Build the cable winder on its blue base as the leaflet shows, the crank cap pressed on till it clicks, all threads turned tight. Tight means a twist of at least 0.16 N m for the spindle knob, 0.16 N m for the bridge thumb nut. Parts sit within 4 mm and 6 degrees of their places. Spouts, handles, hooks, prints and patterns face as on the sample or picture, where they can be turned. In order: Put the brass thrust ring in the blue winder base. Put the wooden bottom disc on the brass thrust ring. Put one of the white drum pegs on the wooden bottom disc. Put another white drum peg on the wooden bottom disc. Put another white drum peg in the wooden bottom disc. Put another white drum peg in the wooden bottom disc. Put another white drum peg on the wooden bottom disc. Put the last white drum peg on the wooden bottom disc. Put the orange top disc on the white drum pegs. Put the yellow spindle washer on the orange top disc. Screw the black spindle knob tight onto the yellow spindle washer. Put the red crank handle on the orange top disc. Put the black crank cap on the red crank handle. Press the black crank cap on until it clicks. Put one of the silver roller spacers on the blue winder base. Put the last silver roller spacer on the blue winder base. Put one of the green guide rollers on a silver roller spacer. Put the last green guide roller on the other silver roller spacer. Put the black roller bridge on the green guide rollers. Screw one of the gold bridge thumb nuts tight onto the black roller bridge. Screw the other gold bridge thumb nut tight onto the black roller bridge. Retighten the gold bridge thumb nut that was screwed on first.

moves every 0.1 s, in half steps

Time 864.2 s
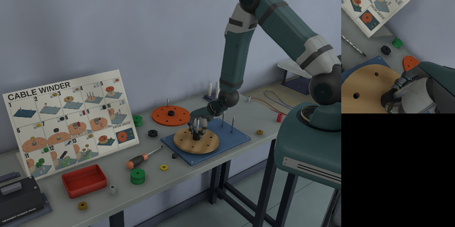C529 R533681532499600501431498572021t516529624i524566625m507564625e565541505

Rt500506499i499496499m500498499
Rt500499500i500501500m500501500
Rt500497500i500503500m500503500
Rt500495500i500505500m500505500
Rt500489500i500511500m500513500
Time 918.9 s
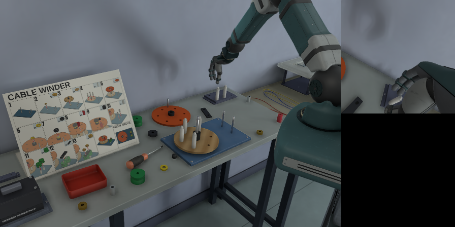C529 R559654610500600500470500595030t515524624i524569625m506569625e592542522

R555514590502512499500
R557522588503512500500
R556528584503512500500
R550534571500510500500
R540536556500508500500
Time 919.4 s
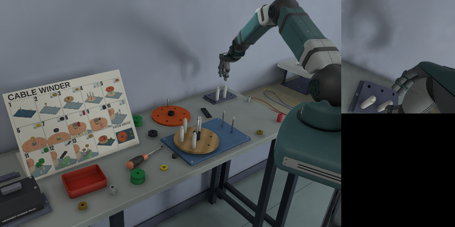C529 R573660632500600500480500598030t515524624i524569625m506569625e597559532

R526534536
R514530520503502500500
R509522508
R504512502
R501504502
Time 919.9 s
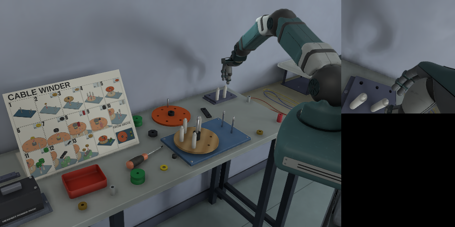C529 R577667638500600500483500599030t515524624i524569625m506569625e599568536

R500500500500500500500
hold
hold
R500510500
R500520500
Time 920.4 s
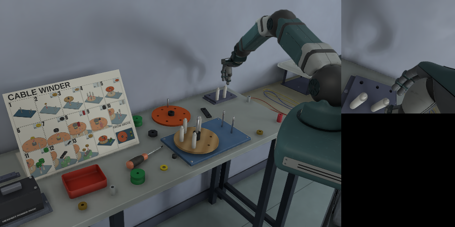C529 R577668638500600500483500599030t515524624i524569625m506569625e599568536

R500528500
R500532500
R500536500
R500536500
R500526500
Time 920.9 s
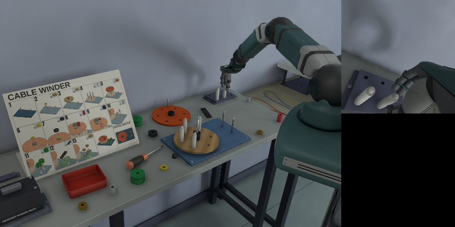C529 R577677638500600500483500599030t515524624i524569625m506569625e599575537

R500516500
R500506500
hold
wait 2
Rt500504500i500495500m500495500
hold
